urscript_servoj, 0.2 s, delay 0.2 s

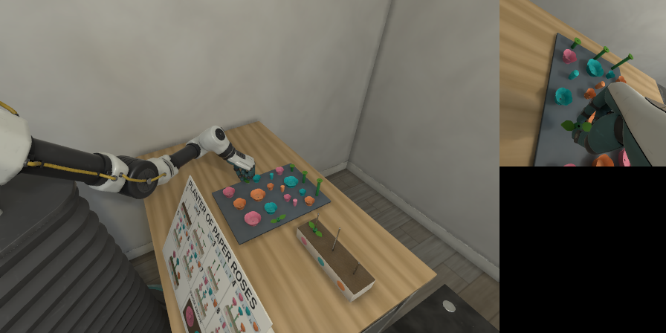R joints 33 2 44 -33 -67 73, 559 -345 64, -6 1 -100, 42 -90 -3, 1, tips 15 35 124, 16 59 126, 6 44 72, -9 41 64, -22 39 58. Torso joints 449. Base. Camera -77 -642 697, 71 31 -63, 36 -93 -5
servoj([0.5841, 0.0428, 0.7743, -0.5824, -1.1708, 1.2749])
rq_move(252)
set_thumb([0.015, 0.035, 0.124])
set_index([0.016, 0.059, 0.126])
set_middle([0.006, 0.044, 0.072])
set_ring([-0.009, 0.041, 0.064])
set_little([-0.022, 0.039, 0.058])
set_torso([0.449])
set_base([0.000, 0.000, 0.0000])

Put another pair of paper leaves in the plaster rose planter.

servoj([0.7713, 0.1755, 0.6870, -0.4198, -1.3368, 1.1514])
rq_move(255)
set_thumb([0.015, 0.038, 0.124])
set_index([0.016, 0.056, 0.125])
set_ring([-0.010, 0.041, 0.064])
set_little([-0.021, 0.039, 0.058])
set_base([0.000, 0.000, -0.0001])
